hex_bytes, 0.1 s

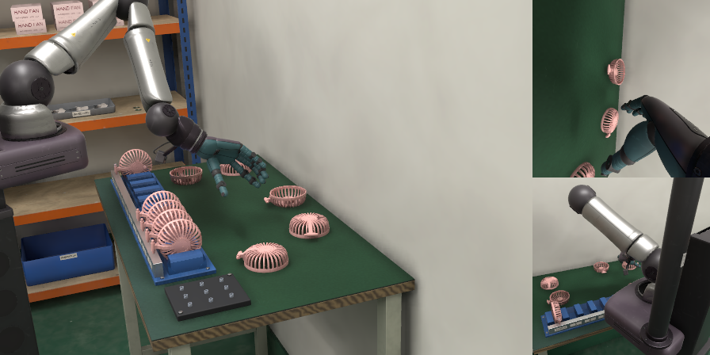R -85 518 1454, 50 70 -51, 64 9 76, 96, tips 15 -12 123, 21 103 125, 4 106 125, -12 107 122, -28 104 102. Base. Camera 1408, -2 32 95, 100 5 0

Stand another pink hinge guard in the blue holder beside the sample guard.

78188D91772B7DE775000800800800800800800800800800800800800800800800800800800
